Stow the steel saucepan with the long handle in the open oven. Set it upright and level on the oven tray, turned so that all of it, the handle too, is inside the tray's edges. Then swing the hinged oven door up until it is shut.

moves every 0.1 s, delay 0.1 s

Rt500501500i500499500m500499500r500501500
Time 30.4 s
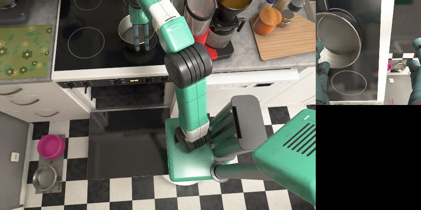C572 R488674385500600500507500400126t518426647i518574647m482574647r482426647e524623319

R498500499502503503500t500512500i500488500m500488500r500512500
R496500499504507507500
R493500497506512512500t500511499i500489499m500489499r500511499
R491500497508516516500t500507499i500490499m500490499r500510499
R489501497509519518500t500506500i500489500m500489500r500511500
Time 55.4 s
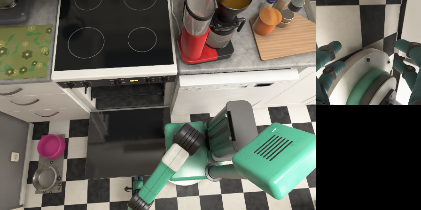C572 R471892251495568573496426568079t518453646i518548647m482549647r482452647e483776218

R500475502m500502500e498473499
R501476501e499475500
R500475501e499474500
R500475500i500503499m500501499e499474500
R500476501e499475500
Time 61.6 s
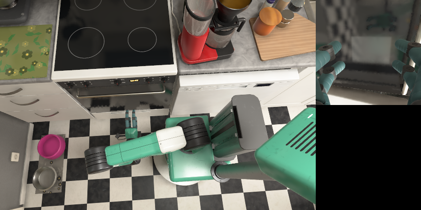C572 R466797333494518598499402517079t518453646i518547647m482547647r482452647e446715264

hold
R500500500
hold
hold
hold
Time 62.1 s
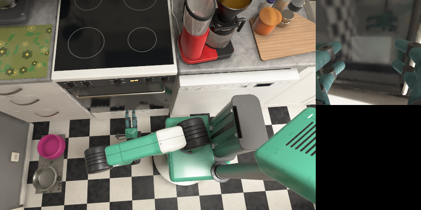C572 R466797333494518598499402518079t518453646i518547647m482547647r482452647e446715265

hold
hold
hold
hold
hold
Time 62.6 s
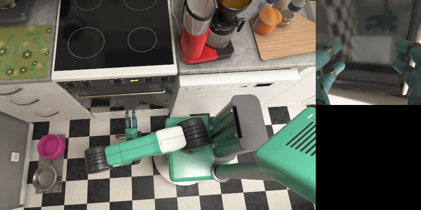C572 R466797333494518598499402518079t518453646i518547647m482547647r482452647e446715264

done
